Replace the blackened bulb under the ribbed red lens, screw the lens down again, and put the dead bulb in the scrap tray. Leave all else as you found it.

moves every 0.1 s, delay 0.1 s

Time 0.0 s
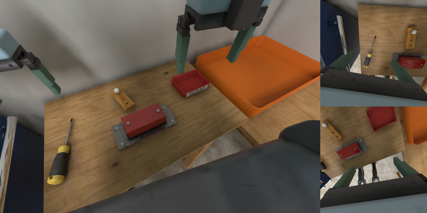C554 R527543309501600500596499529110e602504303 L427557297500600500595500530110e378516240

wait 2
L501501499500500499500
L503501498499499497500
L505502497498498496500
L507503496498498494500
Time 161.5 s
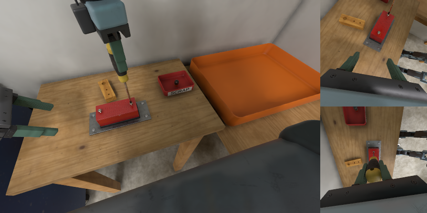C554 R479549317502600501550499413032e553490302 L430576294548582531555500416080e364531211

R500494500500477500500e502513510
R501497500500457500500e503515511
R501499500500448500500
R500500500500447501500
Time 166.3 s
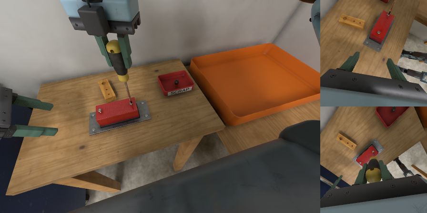C554 R479548317502600502593499462032e554499308 L430575294548582531555500416080e364531211

R499506502501554500500e498490494
R499506502500552499500e498491494
R500506502501534500500e499494496
R500506502501513500500e500498498
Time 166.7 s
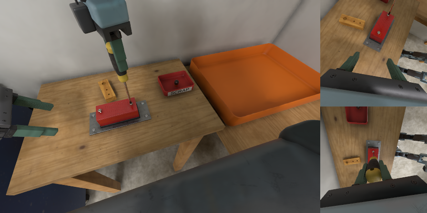C554 R479548317502600500549499413032e553495306 L430575294548582531555500416080e364531211

hold
hold
R500500501
R500494501501500500500
R500491501501494500500
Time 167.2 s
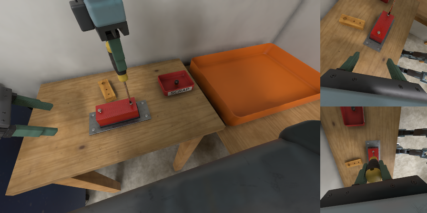C554 R479548317502600500547499411032e553494305 L430575294548582531555500416080e364531211

R500492499501488500500
R500495499500484500500
R501495499500483500500
R501495500500485500500
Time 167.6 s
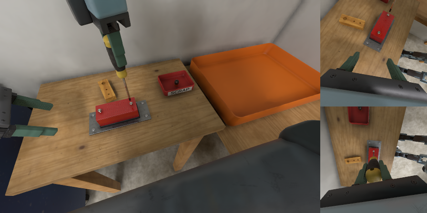C554 R479545316503600501562500422032e554495305 L430575294548582531555500416080e364531211

R500496499500484500500
R500498499500471500500e501504503
R500499500500456500500
R501500501500450500500e502509506
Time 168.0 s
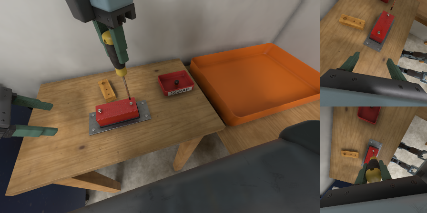C554 R479543316502600503587500451032e554497307 L430575294548582531555500416080e364531211

R501500501500449500500
R500499500500448501500
R500500500500449500500e502511506
R501500500500449500500
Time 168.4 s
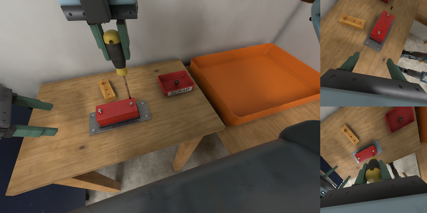C554 R479543316500600503597500525032e555502310 L430575294548582531555500416080e364531211

R500500500500448500500
R500500501500448500500e501511505
R500500500500449500500
R500499500500449500500e501508503
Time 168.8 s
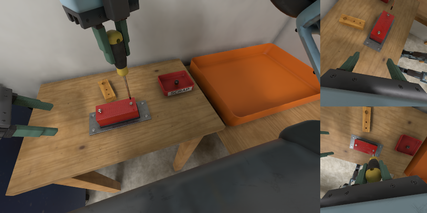C554 R479544316498600502551499586032e555507312 L430575294548582531555500416080e364531211

R500499500500448501500
R500500501500448501500e499507503
R500500501501449500500e500500500
R500500500501449500500e499498499
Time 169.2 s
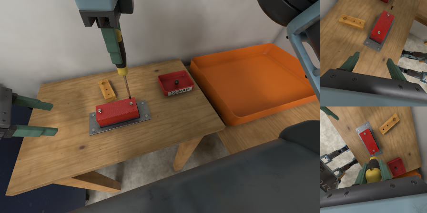C554 R479544317497600500475500597032e554510313 L430575294548582531555500416080e364531211

R500500499500449500500e499498499
R500500500500448500500e499498499
R500499501501448501500
R499500500500448501500e498498499
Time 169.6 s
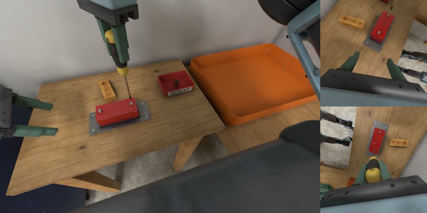C554 R480544317499600498415500552032e554510313 L430575294548582531555500416080e364531211

R499500500500448500500e498497498
R500499500501448500500e498496498
R500500500501449501500e498498499
R500500500500449501500e498498499
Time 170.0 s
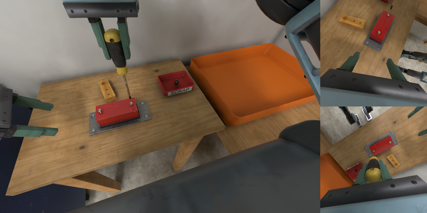C554 R479543317500600498403500477032e553508312 L430575294548582531555500416080e364531211

R500501500500448500500e498496498
R500499500500448500500e497498499
R499500499500452500500
R500504500500470500500
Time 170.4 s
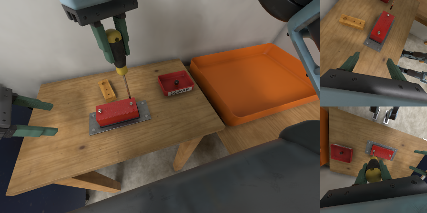C554 R479544317502600498447500415032e552509312 L430575294548582531555500416080e364531211

R500506500
R500506500
R500505500
R500503500
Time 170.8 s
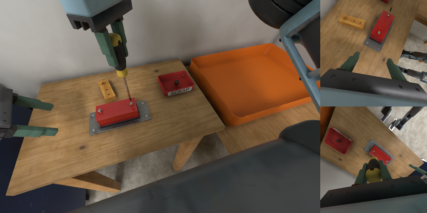C554 R479546317503600499462500408032e552511313 L430576294548582531555500416080e364531211

hold
hold
hold
R500502500500499501500e502499500
R500505499e504499500
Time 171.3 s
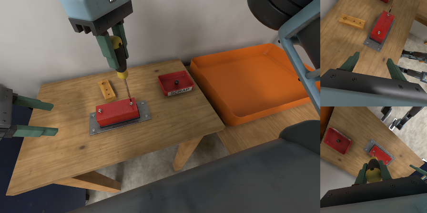C554 R479547316503600499462500408032e552511313 L430576294548582531555500416080e364531211

R500505500
R500505500499502500500
R500503500499508500500
R500501500500517500500
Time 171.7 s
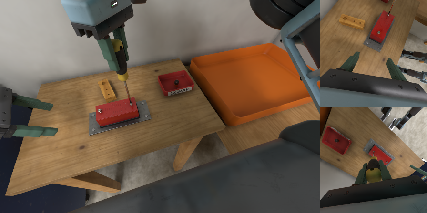C554 R479549316502600498460499408032e553511313 L430575294548582531555500416080e364531211

R500500500500532500500
R500500500500546499500e502491497
R500500500499552499500
R500500500500553500500e505491497
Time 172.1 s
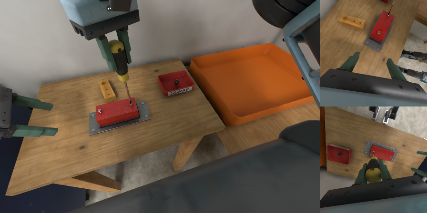C554 R479549316501600497418499442032e554509313 L430575294548582531555500416080e364531211

R500501500500554500500e506489496
R500501499500554500500
R500501500500553499500e504489495
R500502500499553499500
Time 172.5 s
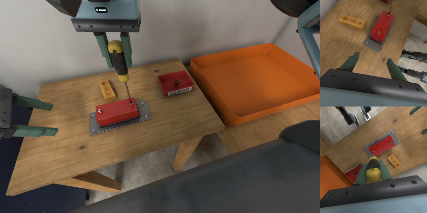C554 R479549316498600498402499519032e556504311 L430575294548582531555500416080e364531211

R500502500500554500500e503487494
R500503499500554499500
R500504500499554499500e501486492
R500504500499553499500e500485491
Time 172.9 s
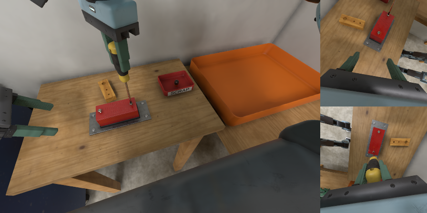C554 R479549316497600500446498584032e557498308 L430575294548582531555500416080e364531211

R500504499500554499500e499486491
R500505499500554499500e497487491
R500505499499554499500e496487490
R500505499499554499500e495487490
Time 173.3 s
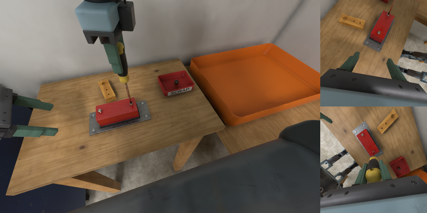C554 R479549316497600502525499597032e556492304 L430575294548582531555500416080e364531211

R500506499499553499500e493487489
R500506499499553499500e492488489
R500506499499552499500e493495495
R500506499499551499500e495502501
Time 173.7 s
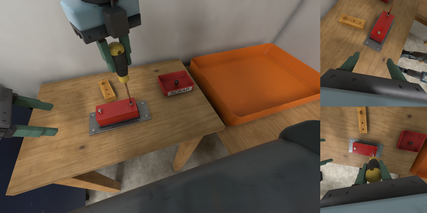C554 R479549316499600504587499549032e554486299 L430575294548582531555500416080e364531211

R500506500498551499500e495504503
R500506500498551499500e496506504
R500506499498551499500e497507505
R500506499499551499500e497505503
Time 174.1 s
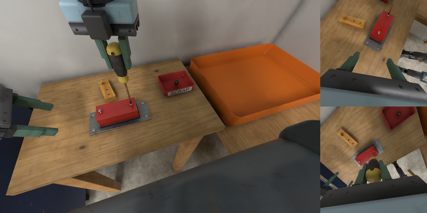C554 R479549317501600503597500475032e553488300 L430576294548582531555500416080e364531211

R500506499499551499500e497505503
R500506499498550499500
R500506499498537500500
R500506499499517500500
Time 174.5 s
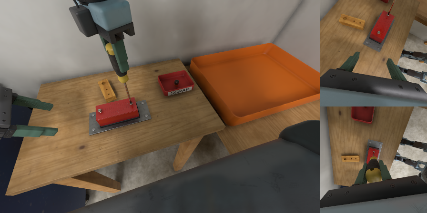C554 R479549317502600502554500416032e552487299 L430575294548582531555500416080e364531211

hold
hold
R500499499e500505505
R500493499498498500500e502508508
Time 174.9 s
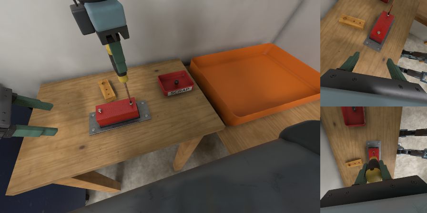C554 R479549317502600502547501412032e552487299 L430575294548582531555500416080e364531211

R500490499498493500500e502511510
R500492500500488500500e502513510
R500494500501484500500e502514510
R500494500500483500500e501512509
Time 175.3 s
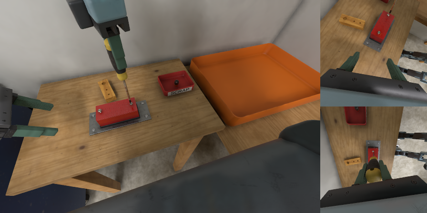C554 R479546316503600501558499418032e553493304 L430575294548582531555500416080e364531211

R501494500500484500500e500508506
R500495500500483500500e500504503
R500497500500471500500e500506504
R500499500500457500500
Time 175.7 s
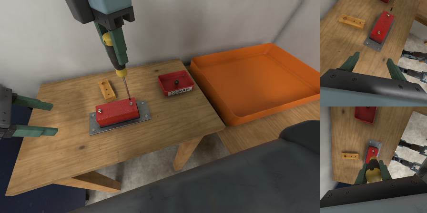C554 R479544316502600502578499437032e553496306 L430575294548582531555500416080e364531211

R501500500500451500500
R500499500500450501500e502509506
R500500500500450501500
R500500500500450500500e502505503
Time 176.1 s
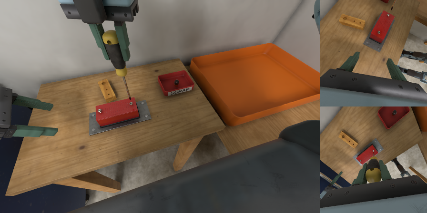C554 R479543316500600503600499506032e555501309 L430575294548582531555500416080e364531211

R501500500500449500500
R500499500501449500500e503508504
R501500501501450500500
R500500500500449500500
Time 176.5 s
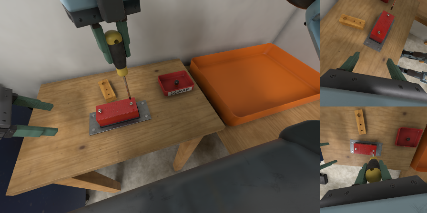C554 R479543316499600503568499573032e555504311 L430575294548582531555500416080e364531211

R500500500500450500500e501511505
R500500501500450501500
R501500501500450500500e500507503
R500500501500449500500
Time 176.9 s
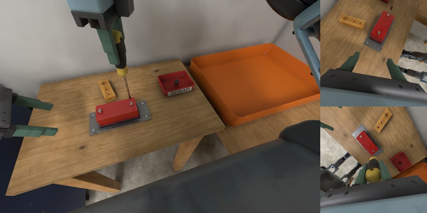C554 R479544316497600501499499600032e555509313 L430575294548582531555500416080e364531211

R499499500501449501500e498506502
R500500500501449501500e500499500
R500500500501449500500
R500499500500450500500e498499499
